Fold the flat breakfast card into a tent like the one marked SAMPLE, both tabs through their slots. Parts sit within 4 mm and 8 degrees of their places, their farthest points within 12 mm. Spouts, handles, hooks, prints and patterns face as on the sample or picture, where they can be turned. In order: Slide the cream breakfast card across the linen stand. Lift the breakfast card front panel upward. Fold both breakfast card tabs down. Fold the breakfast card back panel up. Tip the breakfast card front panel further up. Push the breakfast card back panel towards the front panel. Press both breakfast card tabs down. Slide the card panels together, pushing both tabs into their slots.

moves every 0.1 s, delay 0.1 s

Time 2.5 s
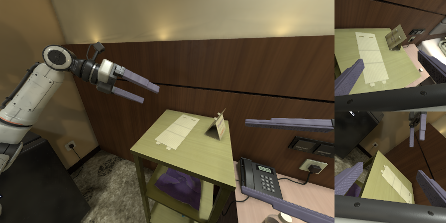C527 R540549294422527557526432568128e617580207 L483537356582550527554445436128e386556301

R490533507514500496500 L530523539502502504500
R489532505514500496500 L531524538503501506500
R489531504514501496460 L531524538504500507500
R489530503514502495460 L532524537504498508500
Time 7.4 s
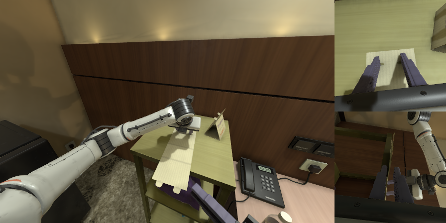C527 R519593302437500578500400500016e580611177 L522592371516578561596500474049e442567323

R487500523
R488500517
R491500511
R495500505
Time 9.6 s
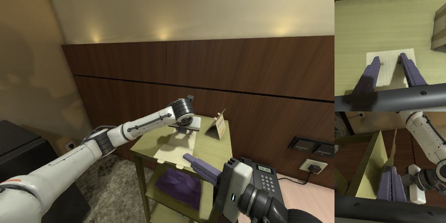C527 R514576318435517574510405530000e569615210 L522592371516578561596501474049e442567323

R504485513485501505500
R503488511486501505500 L500502499
R503492507486501505500 L500497499
R501496502485501505500e499488522 L500489499
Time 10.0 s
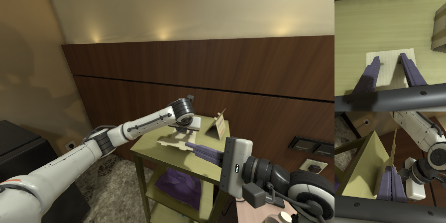C527 R516570323434528569517415551000e571609228 L522592371516578560596501474049e442567323

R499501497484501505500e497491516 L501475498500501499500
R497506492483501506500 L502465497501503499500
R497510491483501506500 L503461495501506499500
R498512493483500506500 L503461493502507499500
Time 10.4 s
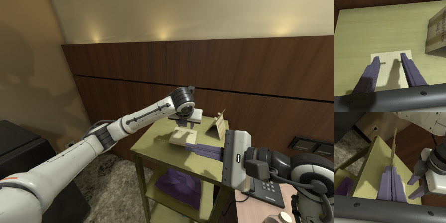C527 R516571322431539561524433570000e571605235 L523580369519578560596500470049e443563324

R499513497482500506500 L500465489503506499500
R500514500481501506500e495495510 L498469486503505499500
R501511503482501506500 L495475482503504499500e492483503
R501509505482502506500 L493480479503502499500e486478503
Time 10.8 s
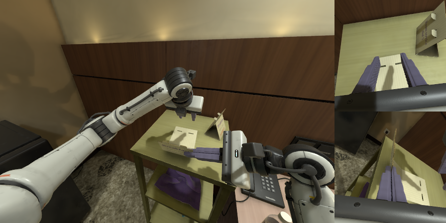C527 R515576320428547551529453583000e570602239 L523567365525575561593500462049e443556326

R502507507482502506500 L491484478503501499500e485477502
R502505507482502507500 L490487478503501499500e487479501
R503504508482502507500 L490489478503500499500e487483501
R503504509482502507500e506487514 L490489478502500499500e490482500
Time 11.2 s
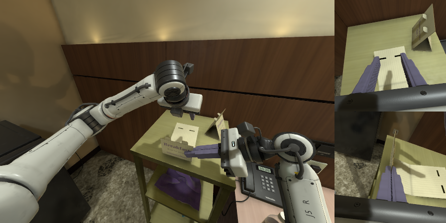C527 R516579323424552538535485592000e568598245 L519558354528571565592500460049e436547327

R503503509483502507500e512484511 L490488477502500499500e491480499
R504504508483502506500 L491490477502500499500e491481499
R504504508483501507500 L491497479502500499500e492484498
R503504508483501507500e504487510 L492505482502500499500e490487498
